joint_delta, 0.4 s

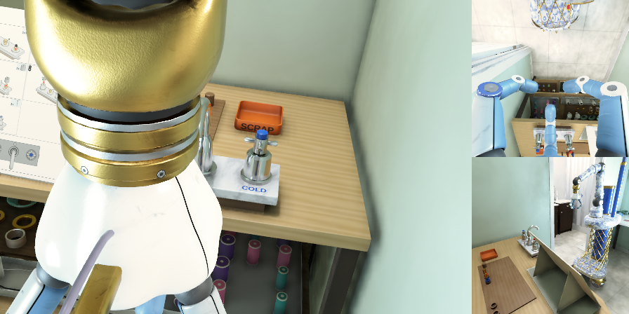R joints 20 -1 8 118 0 62 -66, 388 -70 1109, 0 -1 -100, 58 81 -1, 44, tips 0 -30 132, 26 15 132, -26 15 132. Torso joints 582. Base. Camera 203 -101 1372, 85 -7 -52, -2 -99 10

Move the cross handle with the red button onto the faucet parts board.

R457518542481504502676501t500500500i500500500m501500500
